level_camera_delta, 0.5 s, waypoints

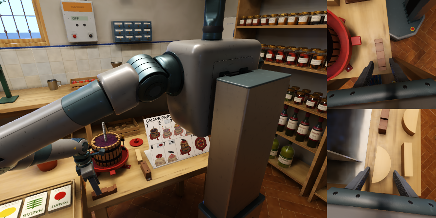R 168 741 1235, -34 93 -13, -36 0 93, 81. L -329 708 663, 15 99 8, 43 0 -90, 54. Base. Camera 1528, 0 40 91, 100 1 0

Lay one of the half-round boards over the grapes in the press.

R500501500500500500460 L500500500500500500500 B500500500
